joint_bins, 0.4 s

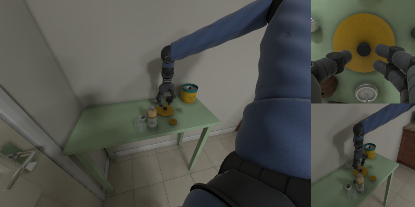R joints -35 132 26 117 -60 21 65, 656 -431 935, 0 0 -100, 17 99 0, 37, tips 0 -30 176, 15 29 178, -15 29 178. Torso joints 570. Base. Camera 132 -50 1401, 71 -40 -59, -49 -87 0

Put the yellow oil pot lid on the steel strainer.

126 128 128 128 130 126 128 56 128 130 128 128 126 128 128 125 128 128 128 128 128
